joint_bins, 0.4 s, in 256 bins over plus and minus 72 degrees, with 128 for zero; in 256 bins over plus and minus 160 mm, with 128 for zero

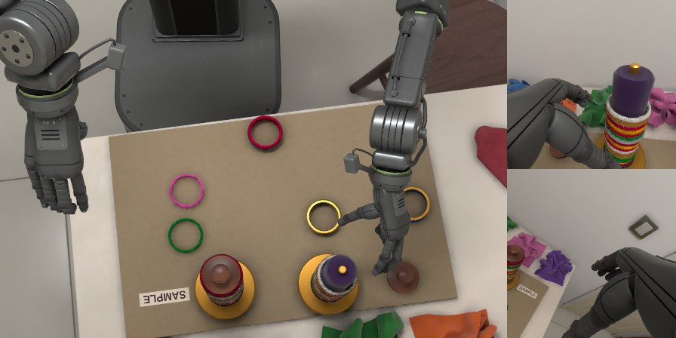R joints 132 28 -115 96 -88 67 -113, 562 -80 469, 0 0 -100, 100 0 0, 81, tips 13 -10 103, 18 89 104, 3 90 105, -11 90 102, -24 88 86. L joints 21 43 -21 93 32 -45 69, 618 306 167, 39 -49 -78, -83 -55 -6, 81, tips 13 8 104, 20 -88 105, 6 -87 105, -8 -34 54, -18 -33 49. Torso joints 798. Camera 802 122 1370, -25 1 -97, 2 100 1

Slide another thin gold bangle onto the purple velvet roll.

128 128 128 128 128 128 128 255 128 128 128 128 128 128 128 128 128 128 128 128 128 128 128 122 140 111 120 170 157 88 255 128 128 128 128 128 128 128 128 128 128 129 129 129 129 129 128
